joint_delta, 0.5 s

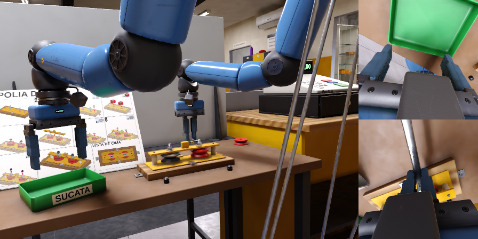R joints 0 14 86 0 -100 38, 524 -218 79, 0 -1 -100, -61 -79 0, 14. L joints 1 17 86 0 -103 -1, 537 222 102, 0 0 -100, 0 -100 0, 94. Torso joints 764. Base. Camera -65 460 245, 68 -72 -12, -73 -68 -5

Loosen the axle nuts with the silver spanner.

R494488517500493515486 L500499501500500500500 B500500500
